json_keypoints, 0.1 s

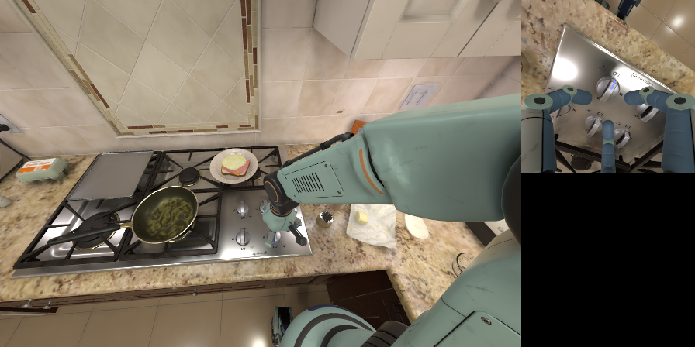R 274 183 79, -1 0 -100, -14 99 0, 50, tips 0 -33 134, 29 17 133, -28 16 133. Base. Head 5 50. Camera 46 217 635, 64 6 -77, 9 -100 0
{"arm": {"points": [274.4, 182.8, 199.4, 278.6, 148.3, 79.4, 268.6, 217.3, 79.5], "thumb": [0.0, -32.9, 133.7], "index": [28.6, 16.8, 133.4], "middle": [-28.1, 16.5, 133.3]}, "base": [0.0, 0.0, 0.000], "head": [0.086, 0.874]}

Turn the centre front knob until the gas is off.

{"arm": {"points": [276.4, 183.9, 186.4, 279.3, 154.5, 66.4, 271.7, 213.5, 66.5], "thumb": [0.0, -27.9, 132.7], "index": [23.6, 13.8, 132.4], "middle": [-24.1, 13.5, 132.3]}, "base": [-0.1, 0.2, 0.000], "head": [0.083, 0.873]}
